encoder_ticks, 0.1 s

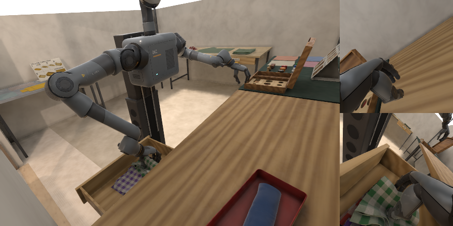R joints -1 89 -69 125 99 -14 -85, 176 -281 713, 0 0 -100, 7 100 0, 57, tips 17 10 123, 27 83 125, 6 83 124, -16 83 121. L joints -48 59 21 132 32 -39 38, 410 472 963, 21 3 -98, -96 -19 -21, 28, tips 17 -25 124, 26 -69 125, 6 -69 125, -15 -69 121. Torso joints 706. Base. Camera 749 -716 1379, -58 66 -47, 78 61 -11
2034,3064,1268,3472,3180,1889,1086,57,17,10,123,27,83,125,6,83,124,-16,83,121,1502,2716,2286,3550,2413,1605,2486,28,17,-25,124,26,-69,125,6,-69,125,-15,-69,121,706,0,0,2048

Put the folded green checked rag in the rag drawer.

2039,3062,1261,3476,3154,1893,1111,57,17,10,123,27,83,125,6,83,124,-16,82,121,1502,2716,2286,3550,2413,1605,2486,28,17,-25,124,25,-69,125,6,-69,125,-15,-70,121,706,0,0,2048
